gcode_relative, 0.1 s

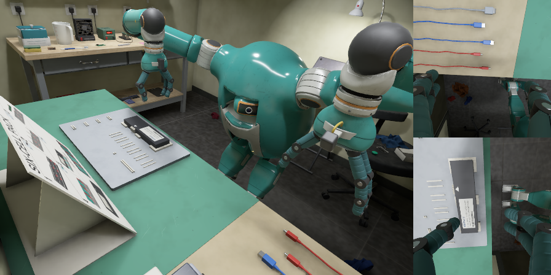R 395 -184 980, -2 1 -100, -100 0 2, 68, tips 0 -43 145, 12 42 147, -12 42 146. L 441 419 1037, 0 0 -100, 0 -100 0, 126, tips 0 75 145, 12 -74 147, -12 -74 147. Base. Camera 855 503 1324, -63 -58 -52, -72 69 10

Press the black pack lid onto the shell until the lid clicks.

M2
